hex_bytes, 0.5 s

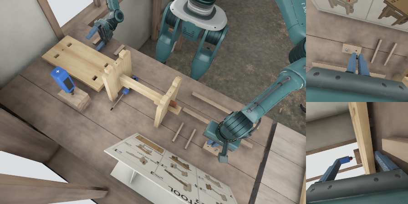R -266 688 669, -52 14 -84, 8 99 11, 99. L 266 674 173, 0 100 0, -86 0 52, 8. Base. Camera 750, 5 89 45, 100 -6 0

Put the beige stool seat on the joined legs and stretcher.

8057C99847EE8008037F1732A2931C800800800FFA7FC7FF7FF
